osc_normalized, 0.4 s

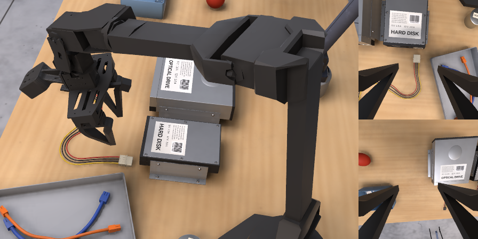R 281 -42 210, 0 3 -100, -6 100 3, 66. L 371 299 103, -30 1 -96, -6 100 2, 66. Camera 220 817 719, 5 -67 -74, -99 -15 7

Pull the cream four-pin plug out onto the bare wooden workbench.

[0.000, 0.000, 0.000, 0.000, 0.000, 0.000, -1.00, 0.005, 0.000, 0.137, 0.005, -0.002, 0.009, -1.00]
